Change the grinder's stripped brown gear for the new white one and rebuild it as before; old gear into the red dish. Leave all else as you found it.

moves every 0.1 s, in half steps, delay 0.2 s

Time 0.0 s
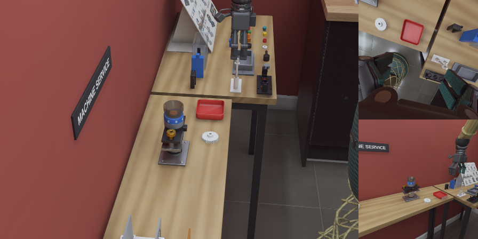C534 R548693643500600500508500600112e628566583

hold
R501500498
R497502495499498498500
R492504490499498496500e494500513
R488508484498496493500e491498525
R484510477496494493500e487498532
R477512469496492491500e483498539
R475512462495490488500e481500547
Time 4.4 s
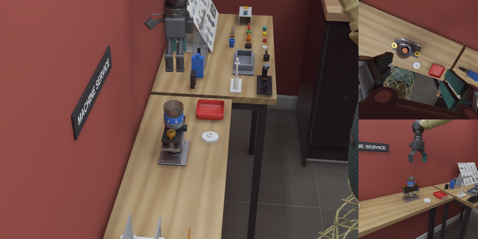C534 R497676584500600501509499600112e593587647

R500532479
R501516490
hold
hold
hold
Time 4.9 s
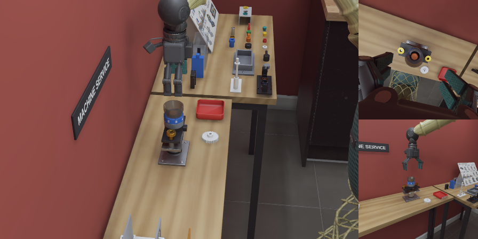C534 R496685577500600501513499599112e589588642

hold
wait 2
R496512491500502500463
R490528483
R489548480500502500500
R492562485
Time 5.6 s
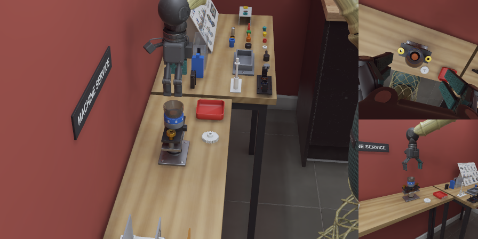C534 R496687576500600501513499599108e587589641

R498560493e476518497
R501548498
R500534500
R500522500
R500510500
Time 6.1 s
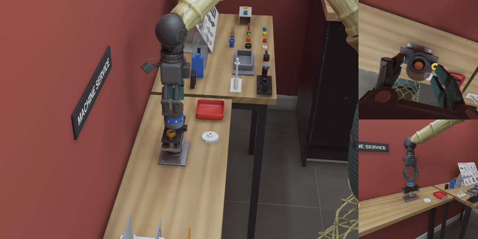C534 R494701574500600501514499599075e581593638

R502504501
hold
R500500500500500500477
hold
hold
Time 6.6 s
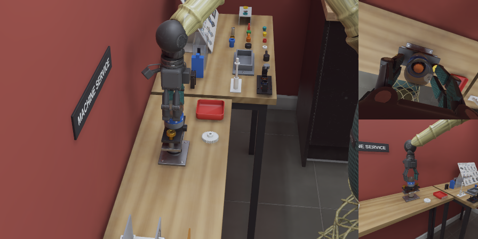C534 R495703574500600500514500599075e581593638

hold
R501500498
R501500498500500500496
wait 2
R501478498
R501456498
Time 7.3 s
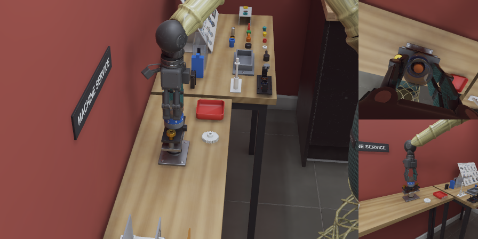C534 R494703574500600500514500599055e581593638

R502438499
R504436495500504500500e523484506
R509452475500514500500
R519478453500524500500
R531512432500534500500
